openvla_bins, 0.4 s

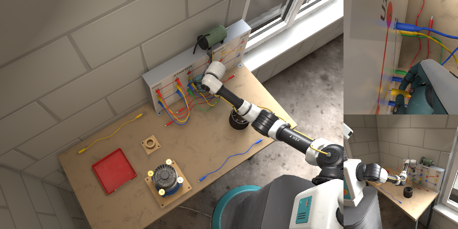R 95 -155 1430, -81 16 57, 59 14 80, 0, tips 17 35 107, 19 55 108, 7 45 64, -10 43 57, -21 42 52. Base. Camera 1418, -5 -39 -92

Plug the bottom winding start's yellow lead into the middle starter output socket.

124 120 130 129 128 129 0 130 136 121 130 121 121 128 128 127 127 129 127 128 128 127 128 128 128
